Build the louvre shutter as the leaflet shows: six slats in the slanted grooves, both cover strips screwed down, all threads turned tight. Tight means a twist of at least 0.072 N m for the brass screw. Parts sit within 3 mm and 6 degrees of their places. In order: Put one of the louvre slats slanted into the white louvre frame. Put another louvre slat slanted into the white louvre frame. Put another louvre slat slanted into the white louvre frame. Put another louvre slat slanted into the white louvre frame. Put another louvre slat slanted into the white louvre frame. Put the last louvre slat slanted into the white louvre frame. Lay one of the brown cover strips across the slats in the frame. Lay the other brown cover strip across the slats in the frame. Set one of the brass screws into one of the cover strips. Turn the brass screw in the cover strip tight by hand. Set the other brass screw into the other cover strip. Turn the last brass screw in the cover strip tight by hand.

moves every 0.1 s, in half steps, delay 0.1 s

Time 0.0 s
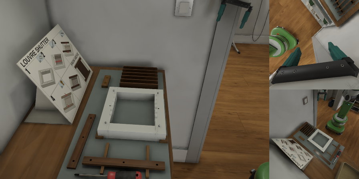C534 R608578497485599497419489557094e700540499

hold
B502501500
B506502500
B511504500
B517506500
B523508500
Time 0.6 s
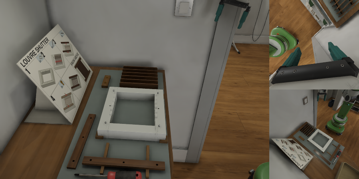C534 R604578496485599497419489557094e697540498

B528510500
B533511500
B536513500
B539514500
B542515500
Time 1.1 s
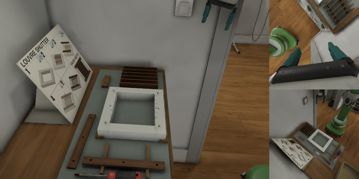C534 R587578490485599497419489557094e682540492

B544515500
B545515500
B545516500
B544516500
B542515500
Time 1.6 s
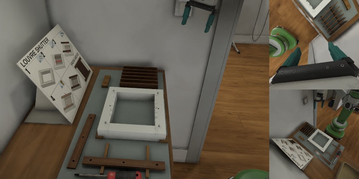C534 R561578480485599497419489557094e653540482

B540514500
B537513500
B534512501
B530510501
B525508500
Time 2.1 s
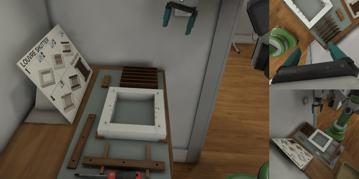C534 R541578472485599497419489557094e633540474

B519507500
B513505500
B508503500
hold
hold
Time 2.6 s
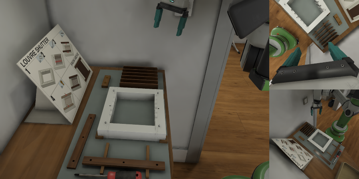C534 R535578470485599497419489557094e627540472

hold
hold
R494508511507496506460
R486520523516492511460
R478536540526488519460
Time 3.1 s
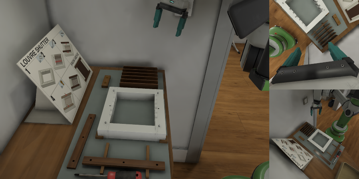C534 R534579471483598500418485555094e627541472

R471548554535482526500
R466556563542480532460
R460556565547478532460e535598496
R459556568547476534460
R459556566548476536461
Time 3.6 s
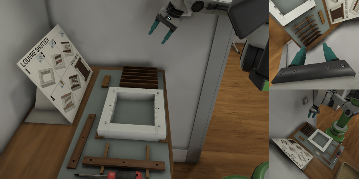C534 R524594488453583530420446525050e635566472

R460554565548478536500e523644468
R461552562547478534500e519642457
R464550559545478533500e511634450
R467546551540480528500e504620448
R477534538531486522500e499590457
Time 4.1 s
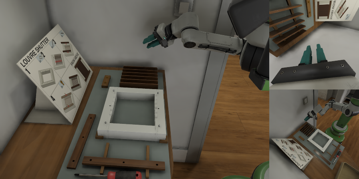C534 R514608504426550544438423484020e639601462

R487522525520490515500e494558470
R495512513510496509500e499530483
hold
hold
R500500500500500500500
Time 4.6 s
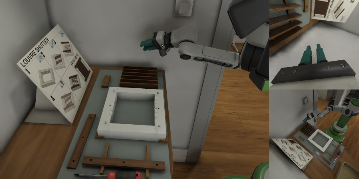C534 R512611507421540546445421474020e638608457

R500498500
R498494501504498498500
R494486502513496499500
R489472505525492498500
R485458504539486494500e500476515
R479442502551480493500e501462522
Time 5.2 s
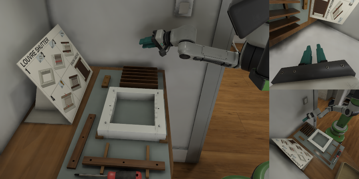C534 R510605508419534547445428457020e638606459

R472430497566474491500e499458522
R465422485578470488500e495456524
R459420470589466484500e492450527
R453422453599460482500e488444529
R449428433609456479500e487436530
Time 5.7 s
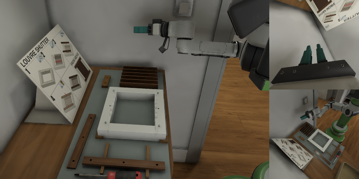C534 R500585502408512538460487409020e636592466

R450442415616452476500
R453462401622446474500
R460488393625442472500
R471516393627440472500
R485542400626438470500
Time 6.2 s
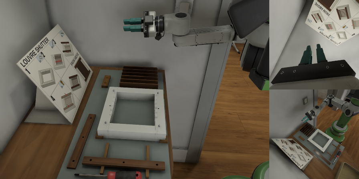C534 R489579476401513501511584447020e631573473

R499564416624436469500
R514580435618434467500e471428513
R526588460611436465500e466432508
R536588487602438465500e472432506
R544582507593442464500e472432501
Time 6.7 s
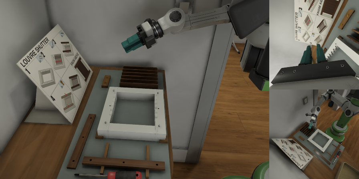C534 R493599462419555481535573559020e623553476

R549570527583446464500e473438498
R546554537573452467500e471448497
R540542544561460469500e477454497
R535530541550468474500e479462496
R528518536536476478500e483470496
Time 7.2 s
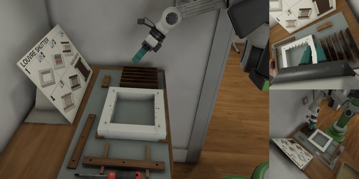C534 R505613471444583497513513598020e617540476

R520510526524484485500e488480497
R511504515514492492500e495488498
R504502505e497494499
hold
hold
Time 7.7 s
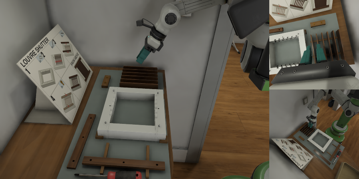C534 R508615475450587503506500600020e615538475

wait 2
R500512496
R499526494
R496544491
R494554487
R496560486
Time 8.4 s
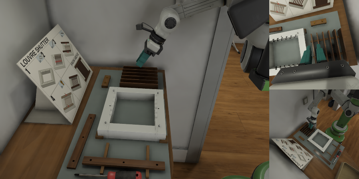C534 R507622473450587503506500600020e612541477

R496558486
R498546490
R497532493
hold
R499504498
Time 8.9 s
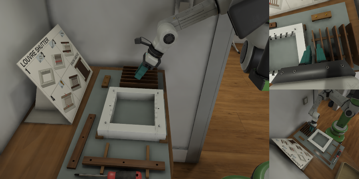C534 R506634471450587503506500600020e608545479

hold
hold
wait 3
R501510502
R503524501498498501500
R502534499
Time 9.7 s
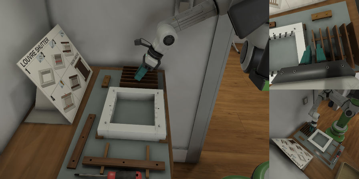C534 R506635471450587503506500600020e608547479

R502536499
R500534500
R501528502
R501514502
hold
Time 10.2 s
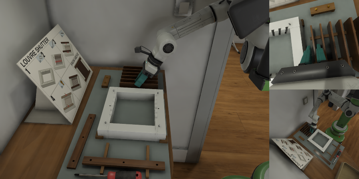C534 R506644471450586502505501600020e607552480

hold
R500498500502500499480
hold
R500500500500500500500
hold
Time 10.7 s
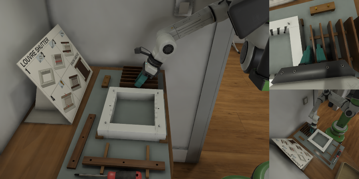C534 R506644471450587503505500600018e607552480

hold
hold
hold
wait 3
R500482500
R499462498
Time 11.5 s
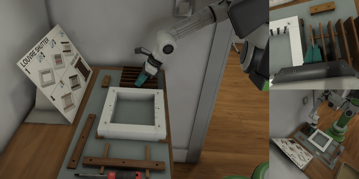C534 R507644471450587502505500600005e607552480

R500438496
R501426491496500500500
R497444467483500501500
R492474440470500502500
R490494426464500502500
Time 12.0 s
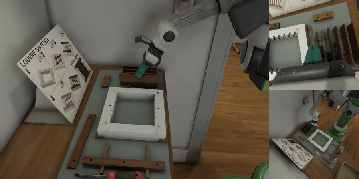C534 R506630466450586496506508600005e611547479

R492502425464500502500
R492506425464500502500
R492504425464500502500
R492502425464500502500
R492502425464500502500
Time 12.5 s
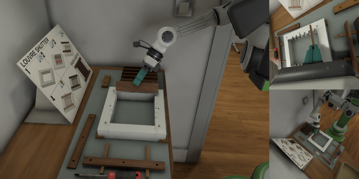C534 R504630446448579468505540591005e612563480

R492504425464500502500
R493504427464500502500
R492506430467500503500
R493510433471500504500
R495514448481500502500
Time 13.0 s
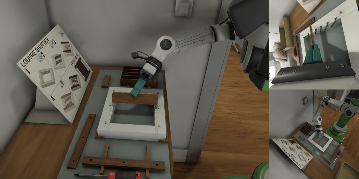C534 R501632427446564445504567574005e612581479

R498518466
R499512483
hold
R500500500
hold
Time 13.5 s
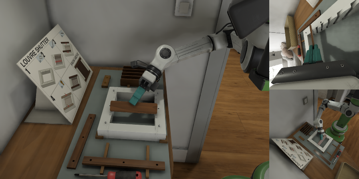C534 R501634421446561442504571571005e610584479

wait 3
R500506496
R500512489
R500516485
R500514485
R499516483
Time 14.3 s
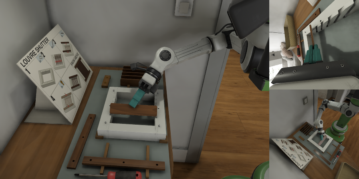C534 R501637419446561442504571571005e609585478

R499520478
R499524477
R499524477
R499522477
R500518480
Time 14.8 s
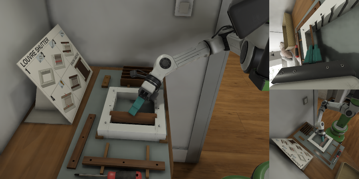C534 R500643413446561442504571570005e605587479

R501512487
R500504496498500501510
R500498500498500501507
R499498503500500500500
hold
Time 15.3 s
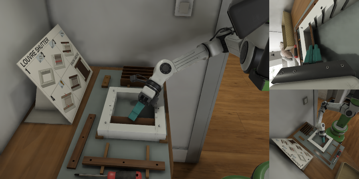C534 R500645410446560441504571570005e605589478

R500500500
hold
hold
hold
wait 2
R501486513
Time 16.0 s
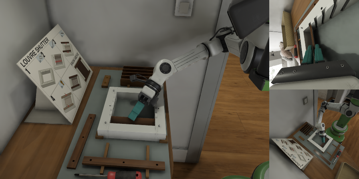C534 R500645410446561441504571570012e605589478

R502470530500500500508
R505454552504500500500
R507448571511500500500
R507462588523500499500
R510482598533500497500
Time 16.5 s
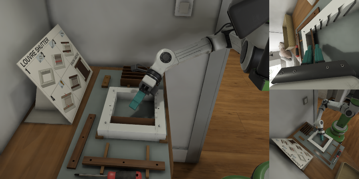C534 R501635423446564445504567574013e611579479

R509492603538500497500
R510494605540500498500
R510494605540500498500
R510494605540500498500
R510492605538500497500
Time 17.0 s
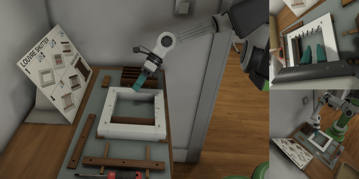C534 R504633448448579468505540591020e613563480

R510492605538500497500
R510492600538500497500
R511494591536500498500
R506504565526500500500
R502516536515500500500
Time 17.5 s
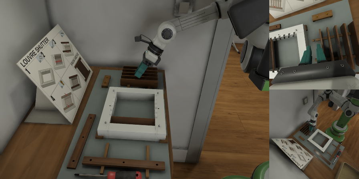C534 R507632476450586499505505600020e612549479

R502514514
hold
R500500500
R500500500
hold
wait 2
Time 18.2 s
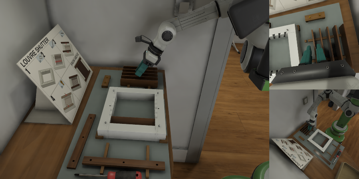C534 R507634479450586502505500600020e612549479

R499512498
R500524500
R502534499
R502536499
R499534498
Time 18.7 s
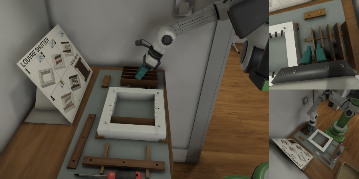C534 R507639479450586502505500600020e611552479

R500526500
R502514499
hold
R500500500
R500500500500500500480
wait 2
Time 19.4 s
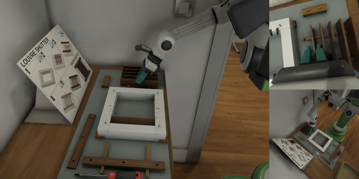C534 R507644479450586502505501600020e610555480

hold
hold
hold
hold
hold
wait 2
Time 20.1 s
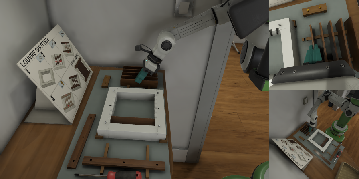C534 R507644479450586502505500600005e610555480

R500482500
R500462500
R499438498
R499426492496500500500
R496442465483500501500
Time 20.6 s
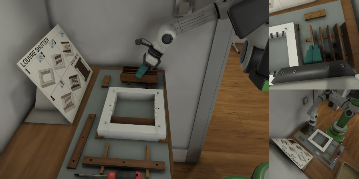C534 R507635479450586502505501600005e611551479

R494474440470500502500
R492496425464500502500
R491502423464500502500
R491504423464500502500
R491504423464500502500
